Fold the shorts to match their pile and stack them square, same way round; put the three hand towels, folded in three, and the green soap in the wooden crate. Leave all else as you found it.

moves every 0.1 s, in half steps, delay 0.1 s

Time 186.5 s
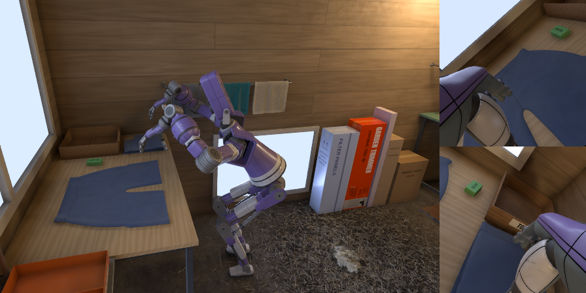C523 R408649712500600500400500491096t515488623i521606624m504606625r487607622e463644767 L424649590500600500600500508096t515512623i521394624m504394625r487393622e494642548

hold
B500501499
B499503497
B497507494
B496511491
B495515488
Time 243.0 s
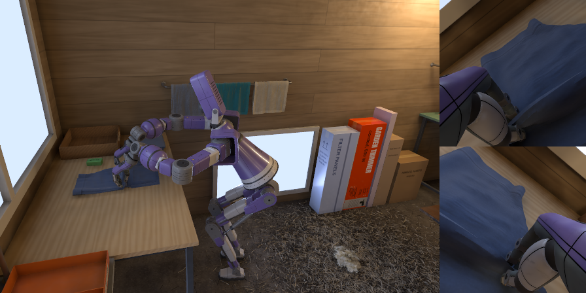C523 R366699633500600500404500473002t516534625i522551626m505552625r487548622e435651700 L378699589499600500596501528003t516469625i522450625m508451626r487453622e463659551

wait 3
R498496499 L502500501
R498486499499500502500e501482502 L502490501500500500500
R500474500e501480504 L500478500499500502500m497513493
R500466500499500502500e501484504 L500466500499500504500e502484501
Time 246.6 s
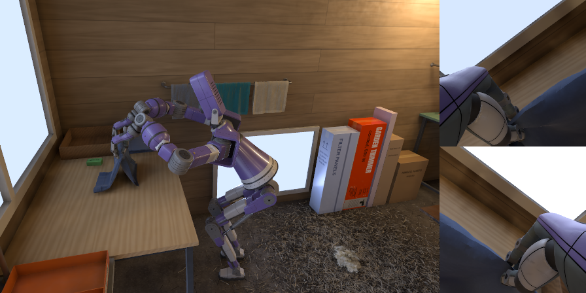C523 R366655633482598495406481473002t516534624i522551626m505552625r487548622e440629703 L379655589482598495594518527003t515468625i522450626m502450627r487453622e462645553

R503458503498500508500 L503458503498500508500
R503458505498500508500 L503456503498500508500
R503456505498500506500 L503456505498500508500
R502454509498502506500 L502456509498502508500
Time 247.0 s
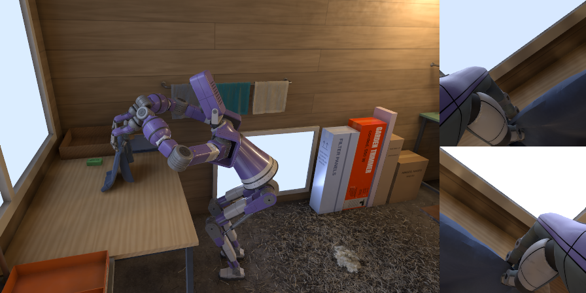C523 R367647634478597494407477473002t516535624i522551626m505552625r487548622e441627704 L379647590478597494593523527003t515468625i522450626m502450627r487453622e462643553

R501452519498502508500 L501452519498502506500
R499450529498502508500 L501450529498502506500
R498450539498502506500 L498450539498502508500
R498452545498502506500e510478534 L496450545498502508500e482470528
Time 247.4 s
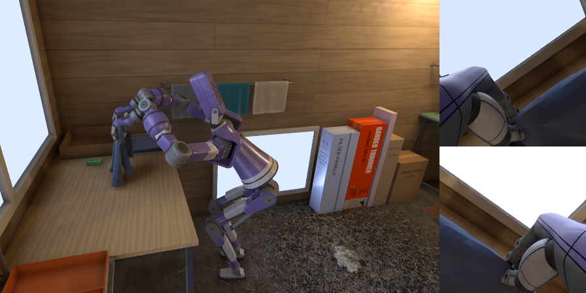C523 R366635640472596493408471475002t516535624i522551626m505552625r487548622e443622708 L379635596472596493592529525003t515468625i522450626m502450627r487453622e458638558

R497458551498502508500e510480540 L497458549498502508500e480468530
R494468552498504508500e507488543 L496468553498502508500e479476532
R493482550498504506500 L492482552498502506500
R493492550499502504500 L493490550499504504500
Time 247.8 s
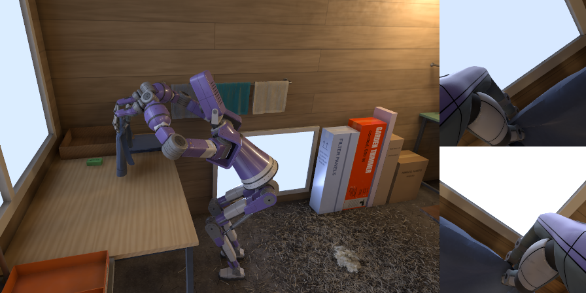C523 R365628649467594492409466477002t516535624i522551626m505552625r487548622e444619715 L378628606467594492591534523003t515468625i522450626m502450627r487453622e454633563

R493498550499502502500 L493498550499504502500
R492498552499504502500 L492498552499504502500
R491498556499504502500 L492498554499504502500
R492498554499504502500 L492498552
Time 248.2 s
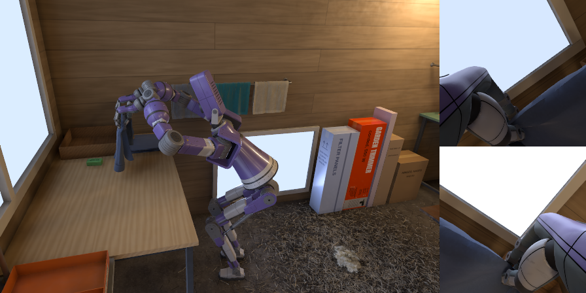C523 R364628661465593492409465480002t516535624i522551626m505552625r487548622e444620724 L376628617466594492591535520003t515468625i522450626m502450627r487453622e449631569

R495498534 L495500534499502502500
hold
R501500498
hold
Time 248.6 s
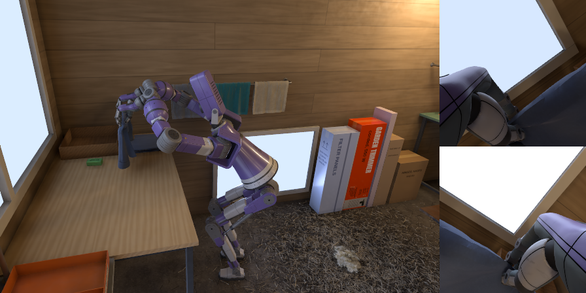C523 R363627667465593493409464481002t516535624i522551626m505552625r487548622e445621730 L375628623465593492591536519003t515468625i522450626m502450627r487453622e446630574

L500498500
R498500508e505494505 L498498508e501492502
R494498531500502500500 L496498530499502502500
R492496554499504502500 L492498554499504502500
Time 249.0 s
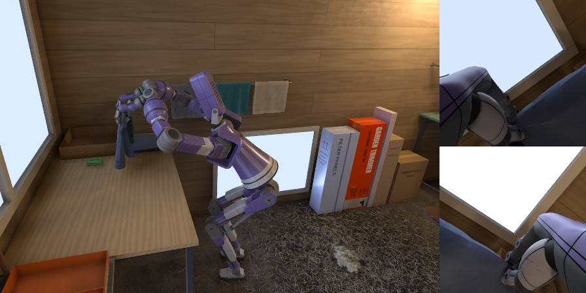C523 R362628668465593493409464481002t516535624i522551626m505552625r487548622e445621730 L375628624465593493591536519003t515468625i522450626m502450627r487453622e446630574

R489500563499504502500 L489500563499504502500
R487500563499504502500 L489498563
R490498560 L488498559501504502500
R490498561499504502500 L488498561e486488544
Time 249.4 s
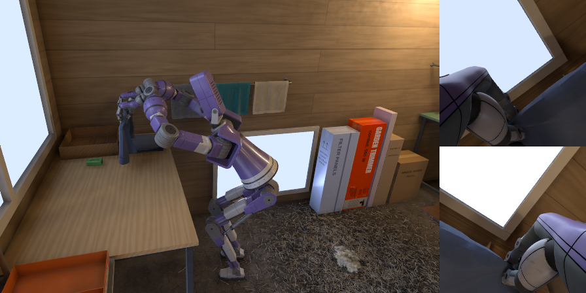C523 R360627681463593494409463484002t516535624i522551626m505552625r487548622e447623738 L372627637464593493591537517003t515468625i522450626m502450627r487453622e442628583

R487498563e513504530 L489498563499504502500
R487500563501504502500 L490498561499504502500
R488498561501504502500 L488500561499504502500
R488498559499504502500 L487500559499504504500
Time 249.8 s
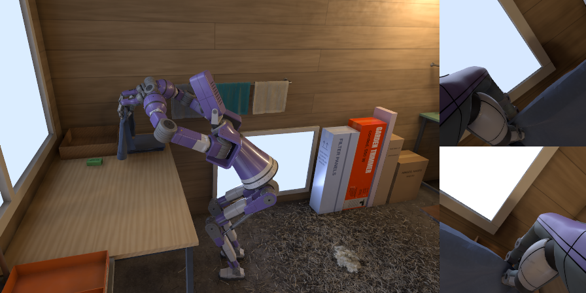C523 R357627695462592495409462486002t515535624i522551626m505552626r487548622e449624744 L369627651462592494591538514003t515468625i522450626m502450627r487453622e439626594

R487498559 L487498557
R487500557499502502500 L488498555501502502500
R488500555499504502500 L488498553501504502500
R488500553499504502500 L489500551499504502500e498492545
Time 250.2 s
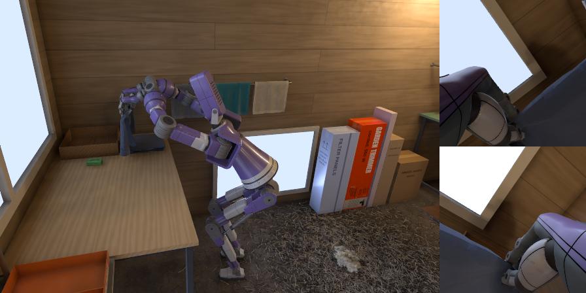C523 R354627708461592495409461488002t515535624i522551626m505552626r487548622e451627749 L366627664461592495591539512003t515468625i522450626m502450627r487453622e436625605

R487498548501504502500 L489500549499504502500e501490544
R488498546 L488498546
R488500544499502502500m500489494e506500510 L489498543499502502500
R489502543499504502500 L489500543499502502500
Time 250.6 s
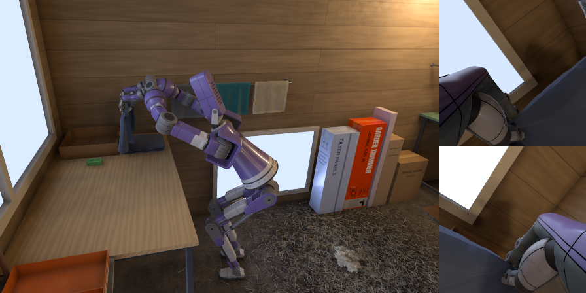C523 R351627718460591496409459490002t515535624i522551626m505552626r487548622e452628752 L363627674460592496591540510003t515468625i522450626m502450627r487453622e436624615

R489500541 L489500541501504502500
R488502538 L488502536
R486504536500502500500 L489502534499502502500
R489504534499504502500 L489504532499502502500
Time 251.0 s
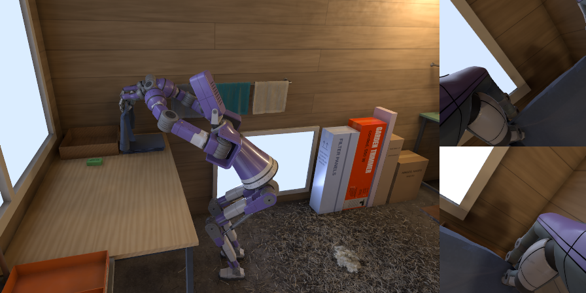C523 R348628727459591496409459492002t515535624i522551626m503552625r487548622e452629753 L361628683460591497591541508003t515468625i522450626m502450627r487453622e437624624

R489504532 L489502532e510494532
R490502528 L490502528499502502500e513488528
R491502527502502501500 L493502525e512492526
R491504525 L492504523501502502500
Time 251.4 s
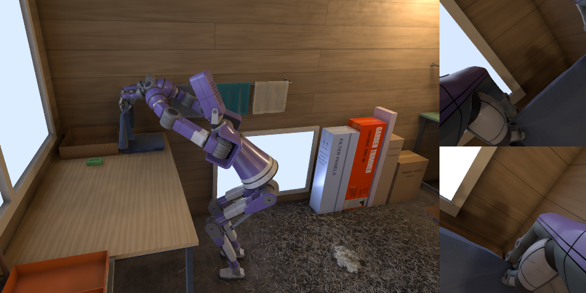C523 R346629734458591497409458493002t515535624i522551626m503552625r487548622e452630753 L358629690459591497591542506003t515468625i522450626m502450627r487453622e439623632

R492502523499502502500 L492500523
R494502521 L493502519500502500500
R495502519500502500500 L495500517
R494502515 L494500515
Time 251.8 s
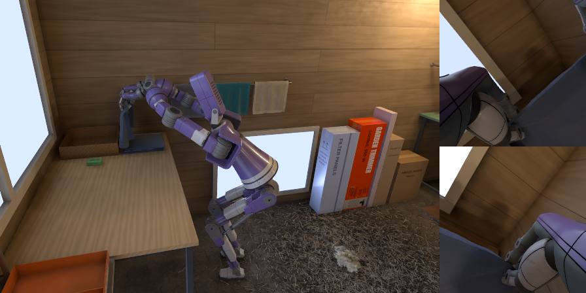C523 R344629739458591497410458494002t515535624i522551626m503552625r487548622e451631753 L357629695458591497591542505003t515468625i522450626m502450627r487453622e440623638

R495500511500502500500 L495500511
R497500510 L497500510499502502500
R498500506 L499500504
hold
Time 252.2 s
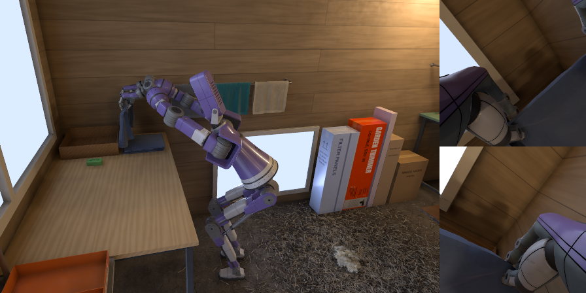C523 R343630741458591498409458495002t515535624i522551626m503552625r487548622e451631752 L356630697458591498591542505003t515468625i522450626m502450627r487453622e442624643

hold
hold
hold
hold
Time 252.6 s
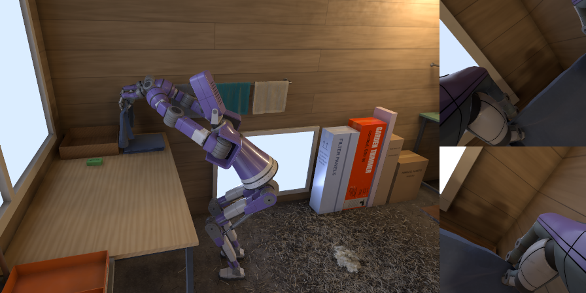C523 R343630741458591498409458495002t515535624i522551626m503552625r487548622e451631752 L356630697458591498591542504003t515468625i522450626m502450627r487453622e441624643

hold
hold
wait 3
Re496512499
R500498500e486522492
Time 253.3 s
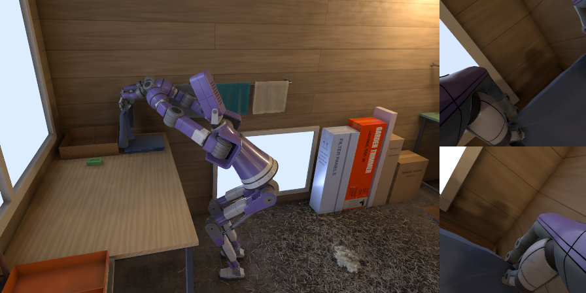C523 R343630741458591498409458495002t515535624i522551626m503552625r487548622e451631752 L356630697458591498591542504003t516468625i522450626m502450627r487453622e441624643

Re486526490
Re486522490
Re487522488
Re487524486
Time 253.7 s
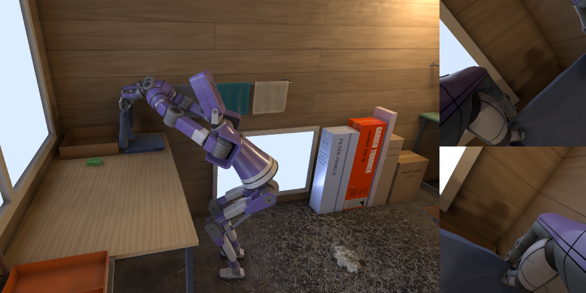C523 R343629741458591498409458495002t515535624i522551626m503552625r487548622e448636750 L356630697458591498591542504003t515468625i522450626m502450627r487453622e441624643

Re489520487
Re486518484
Re486520482
Re490516485
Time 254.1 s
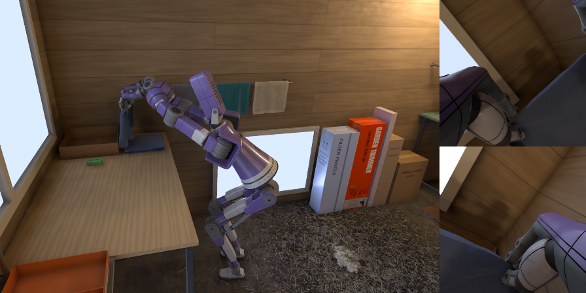C523 R343630741458591497409458495002t515535624i522551626m503552625r487548622e445640747 L356630697458591498591542504003t515468625i522450626m502450627r487453622e441624643

Re489514487
Re490512489
Re490512489
Re490512489
Re491514487
Re491514487
Re491514487
hold
R500506500 L500504500
R502516501499502502500 L502514501
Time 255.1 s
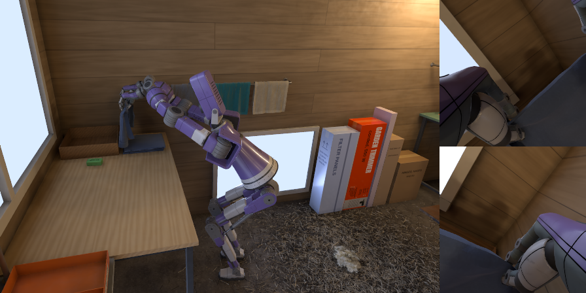C523 R343630741458591498409458495002t515535624i522551626m503552625r487548622e444641746 L356630697458591498591542504003t515468625i522450626m502450627r487453622e441624643

R502524501 L502524501501502502500
R504526501499504502500 L502526499501504502500
R504528501 L504528499499504502500
R506530502501504502500 L506530502499504502500
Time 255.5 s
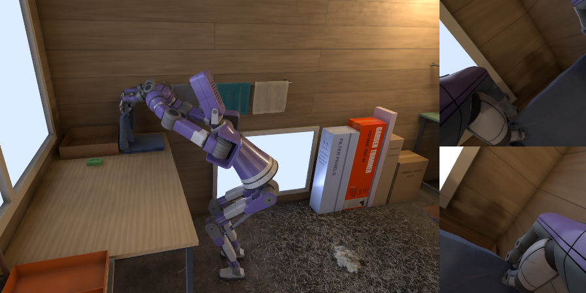C523 R344635741457590499410457497002t515535624i522551626m503552625r487548622e445646750 L356635697457590499590543503003t516468625i522450626m502450627r487453622e439626638

R507532504 L508532502499504502500
R510534503499504502500 L512534501499504502500
R514534504499504504500 L514534502501504502500
R517536505501504504500 L517534505501504504500
